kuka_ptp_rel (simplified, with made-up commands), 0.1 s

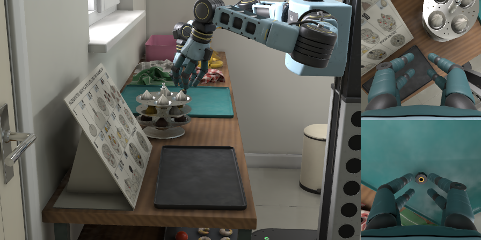R joints 90 62 -104 90 90 -76 -15, 497 -357 57, -1 0 -100, 74 68 0, 27, tips 18 -22 131, 19 22 131, -19 22 131, -19 -22 131. L joints 85 81 -71 117 -85 83 -89, 459 308 221, 28 -20 -94, -57 -82 0, 26, tips 19 21 131, 19 -21 131, -19 -21 131, -19 21 131. Torso joints 650. Base. Camera 400 1782 564, 5 -95 -30, -100 -5 1

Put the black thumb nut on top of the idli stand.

R: PTP_REL {A1 -0.40, A2 -0.18, A3 -0.11, A4 -0.32, A5 -0.10, A6 0.46, A7 -0.11}
R: GRIP(27.4)
L: GRIP(25.6)
